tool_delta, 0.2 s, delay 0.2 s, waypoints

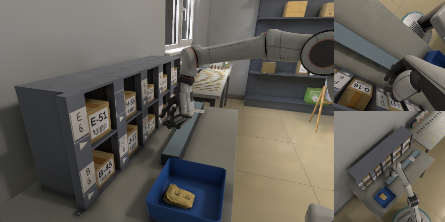R -2 354 823, -73 65 23, 56 75 -34, 16, tips 21 48 176, 34 85 178, 9 85 178, -14 57 94, -30 55 85. Base. Camera 485, 0 36 93, 100 -1 0

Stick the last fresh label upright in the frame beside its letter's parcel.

R593519472503499497499t500500500m500501500r500500500l500500499 B500500500
